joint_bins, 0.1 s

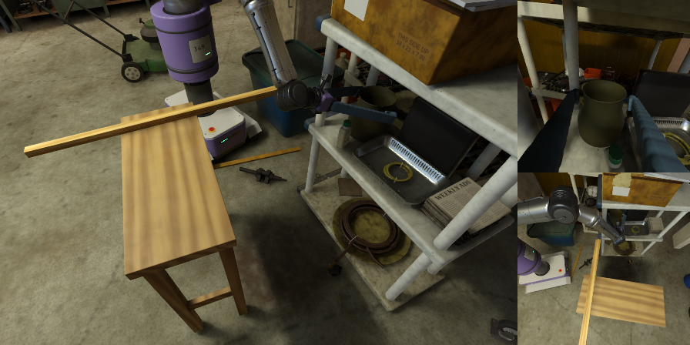R joints 7 76 65 82 68 -137, 999 253 666, 25 89 -38, 96 -28 0, 166. Torso joints 10. Camera 1433 -682 1351, -52 40 -76, 65 76 -4

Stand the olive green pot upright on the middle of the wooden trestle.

128 128 129 128 128 128 222 128
